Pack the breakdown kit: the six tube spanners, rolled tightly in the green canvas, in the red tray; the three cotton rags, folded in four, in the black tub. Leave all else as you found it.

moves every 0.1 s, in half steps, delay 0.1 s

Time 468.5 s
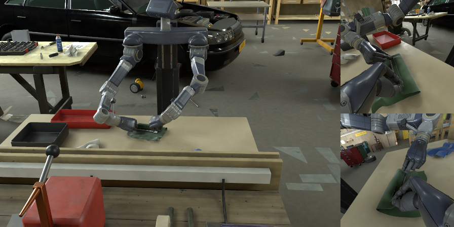C525 R447729682523565573595500470000t515539625i517551626m506545563r490543556l478542551e407690726 L483729671511588547595504471000t515459625i524451625m505450626r490457556l478458551e541673700

hold
hold
hold
hold
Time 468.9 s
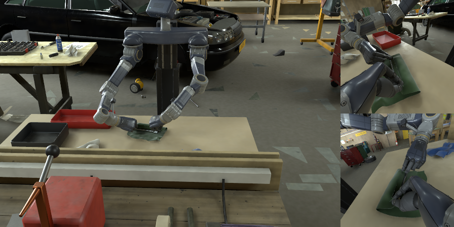C525 R447729682523565573595500470000t515539625i517551626m506545563r490543556l478542551e407690726 L483729671511588547595504471000t515459625i524451625m505450626r490457556l478458551e541673700

hold
hold
hold
hold
hold
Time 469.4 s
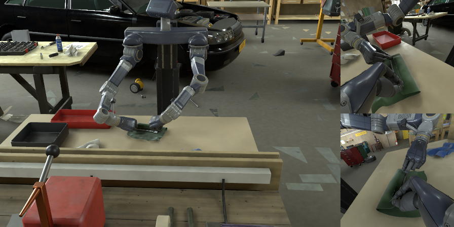C525 R447729682523565573595500470000t515539625i517551626m506545563r490543556l478542551e407690726 L483729671511588547595504471000t515459625i524451625m505450626r490457556l478458551e541673700

hold
hold
hold
hold
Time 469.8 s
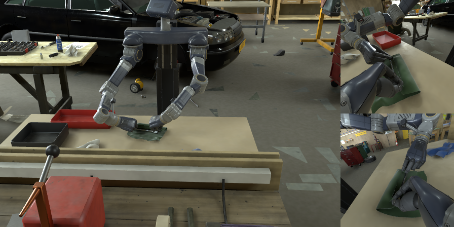C525 R447729682523565573595500470000t515539625i517551626m506545563r490543556l478542551e407690726 L483729671511588547595504471000t515459625i524451625m505450626r490457556l478458551e541673700

hold
hold
hold
hold
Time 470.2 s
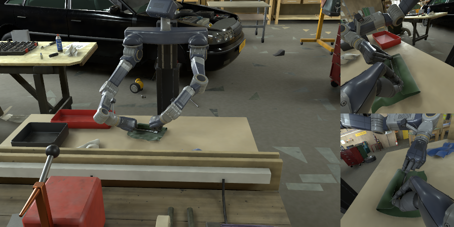C525 R447729682523565573595500470000t515539625i517551626m506545563r490543556l478542551e407690726 L483729671511588547595504471000t515459625i524451625m505450626r490457556l478458551e541673700

hold
hold
hold
Ri506471485
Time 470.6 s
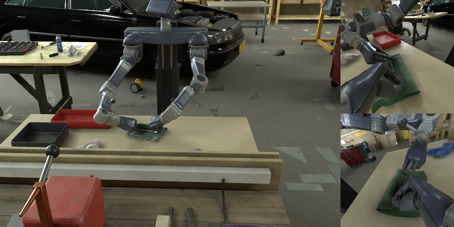C525 R447729682523565573595500470000t515539625i517551626m506545563r490543556l478542551e407690726 L483729671511588547595504471000t515459625i524451625m505450626r490457556l478458551e541673700

Rt503526489i504477489m500499501r500500501l500500501 Lt503476489i497510495m500510493r500500501l500500501
Rt501508496i501495497m500499505r500497503l501499503 Lt501494496i499497500m501497498r500502504l501502503
Rt501491499i499512500m500499510r500497506l501498507 Lt500511499i501485500m501486499r500503508l501502507
Rt500487499i498516499r500499505l500498505 Lt499516500i498487499m500484500r500501505l501502507
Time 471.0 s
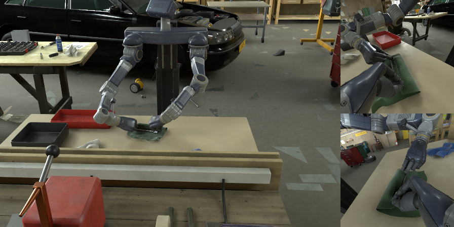C525 R447729682523565573595500470000t515539625i517553626m506544566r490541558l479541553e407690726 L483729671511588547596504471000t516459624i525448625m506446625r490458559l478460553e541673700

Rt500485500i498517499m500500506r500500504 Lt499517501i499483499m500485501r500500502
Rt500492500i499509500r500500502l500500502 Lt500508501i499491501m500494501r500500502
Rt500498500i499502500r500500502 Li500496501m500499500r500501503l500500501
Ri500499501r500500502 Lr500500502
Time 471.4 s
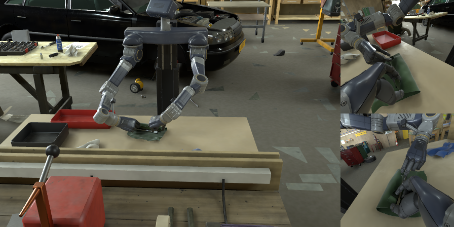C525 R447729682523565573595500470017t515525624i515569625m506544574r490540563l478539558e407690726 L483729671511588547596504471029t515475624i523431625m506431625r490459564l479461559e541673700

Rt500504500i501500500r500500502l501500501 Lm500501500r500500502
Rt501509499i501496499m500500499r500500501l501500500 Lr500500501
Rt500499500i500499500m500500501r500500501l500500501
Rm500500501
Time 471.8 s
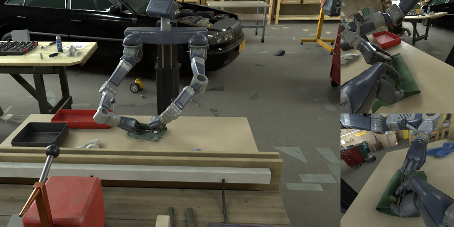C525 R447729682523565573595500470010t515530624i516567625m506544573r490540565l479540559e407690726 L483729671511588547595504471027t515475625i523432625m506432625r490460566l479461560e541673700

Rt499495501
hold
hold
hold
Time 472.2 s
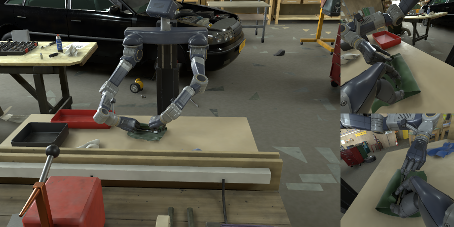C525 R447729682523565573595500470015t515525625i516568625m506544575r490540566l478539560e407690726 L483729671511588547595504471027t515475625i523432625m506432625r490460566l479461560e541673700

hold
hold
R500494500493500502500 L501494499496500502500
R496488496486500503500 L503490494492500503500
